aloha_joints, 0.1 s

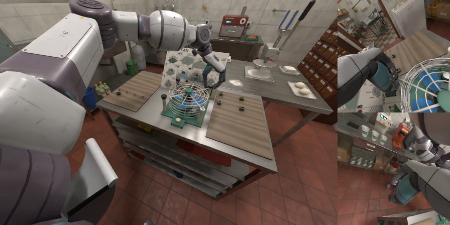R joints 167 53 -136 89 -46 115 32, 619 -439 284, 0 0 -100, -100 9 0, 36, tips 21 30 153, 30 86 155, 6 86 155. L joints 143 53 -118 84 131 -54 -50, 813 300 144, -1 1 -100, -41 91 2, 35, tips 21 -30 153, 30 -85 155, 5 -86 155. Torso joints 363. Base. Head 45 45. Camera 215 58 496, 50 50 -70, 71 -71 0
[2.487, 0.932, -2.064, 1.474, 2.281, -0.936, -0.880, 0.29, 0.021, -0.030, 0.153, 0.030, -0.085, 0.155, 0.005, -0.086, 0.155, 2.909, 0.928, -2.371, 1.558, -0.799, 2.013, 0.565, 0.30, 0.021, 0.030, 0.153, 0.030, 0.086, 0.155, 0.006, 0.086, 0.155, 0.363, 0.000, 0.000, 0.000, 0.783, 0.780]

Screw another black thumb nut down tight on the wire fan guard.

[2.605, 0.956, -2.210, 1.605, 2.111, -0.723, -0.459, 0.29, 0.021, -0.030, 0.153, 0.030, -0.085, 0.155, 0.005, -0.086, 0.155, 2.907, 0.928, -2.371, 1.558, -0.800, 2.012, 0.564, 0.30, 0.021, 0.030, 0.153, 0.030, 0.086, 0.155, 0.006, 0.086, 0.155, 0.364, 0.000, 0.000, 0.000, 0.781, 0.780]
